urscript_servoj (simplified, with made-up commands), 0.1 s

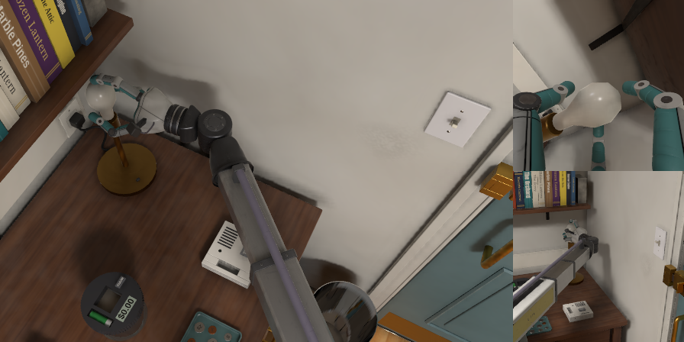R joints -48 161 169 91 -49 -31, 539 815 318, -12 99 1, 86 10 50, 76, tips 0 -45 147, 40 23 146, -40 23 146. Torso joints 595. Camera 84 285 1161, 46 18 -87, 44 -90 4
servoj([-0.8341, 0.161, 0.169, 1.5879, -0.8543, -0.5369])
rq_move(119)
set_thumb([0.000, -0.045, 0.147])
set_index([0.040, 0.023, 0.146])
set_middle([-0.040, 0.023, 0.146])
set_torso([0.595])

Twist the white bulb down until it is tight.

rq_move(152)
set_thumb([0.000, -0.035, 0.147])
set_index([0.031, 0.018, 0.146])
set_middle([-0.030, 0.018, 0.146])
